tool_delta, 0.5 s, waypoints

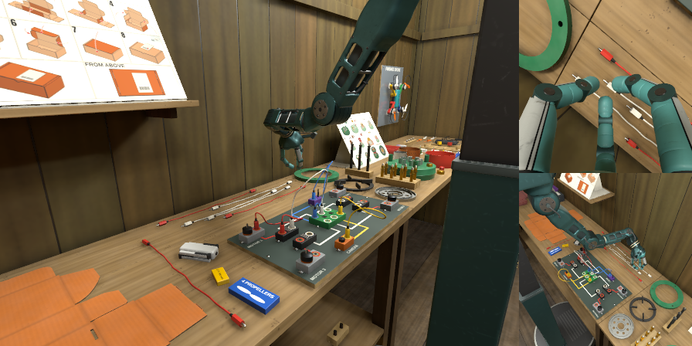R 141 286 1142, 21 94 25, -60 33 -73, 18, tips 0 -17 153, 15 9 152, -15 9 152. Base. Camera 396, -1 27 96, 100 3 0

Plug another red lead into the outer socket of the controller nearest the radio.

R499515543i500500500m500500500 B500500500
